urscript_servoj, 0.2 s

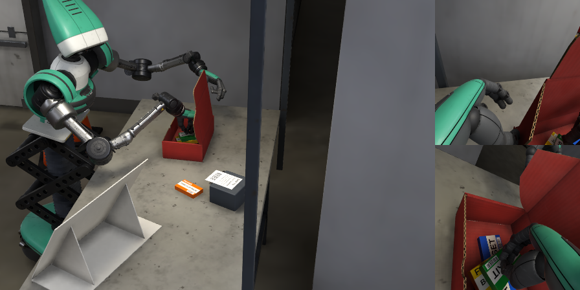R joints 66 22 -46 96 58 -77 -6, 565 8 841, 1 3 -100, 55 84 3, 0, tips 15 43 120, 22 53 122, 6 56 122, -10 42 59, -22 40 53. L joints 54 45 -24 100 70 -58 41, 636 162 932, 10 -70 -70, -99 -3 -11, 43, tips 13 -19 124, 24 -77 125, 6 -77 125, -9 -40 66, -21 -39 59. Torso joints 154. Base. Camera 1125 -2053 2071, -17 84 -52, 98 21 0
servoj([1.1449, 0.3925, -0.7964, 1.6727, 1.0146, -1.3471, -0.0977]) # right
rq_move(255) # right
set_thumb([0.015, 0.043, 0.120]) # right
set_index([0.022, 0.053, 0.122]) # right
set_middle([0.006, 0.056, 0.122]) # right
set_ring([-0.010, 0.042, 0.059]) # right
set_little([-0.022, 0.040, 0.053]) # right
servoj([0.9348, 0.7854, -0.4159, 1.7449, 1.2212, -1.0084, 0.7243]) # left
rq_move(140) # left
set_thumb([0.013, -0.019, 0.124]) # left
set_index([0.024, -0.077, 0.125]) # left
set_middle([0.006, -0.077, 0.125]) # left
set_ring([-0.009, -0.040, 0.066]) # left
set_little([-0.021, -0.039, 0.059]) # left
set_torso([0.154])
set_base([0.000, 0.000, 0.0000])

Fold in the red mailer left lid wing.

servoj([1.1295, 0.3926, -0.8080, 1.6532, 1.0079, -1.3341, -0.1099]) # right
rq_move(226) # right
set_thumb([0.015, 0.035, 0.124]) # right
set_index([0.023, 0.060, 0.125]) # right
set_middle([0.006, 0.060, 0.125]) # right
set_ring([-0.010, 0.041, 0.061]) # right
set_little([-0.021, 0.040, 0.055]) # right
servoj([0.9646, 0.7353, -0.4602, 1.7585, 1.1533, -1.0169, 0.7896]) # left
rq_move(128) # left
set_thumb([0.016, -0.014, 0.125]) # left
set_base([0.000, 0.000, -0.0003])
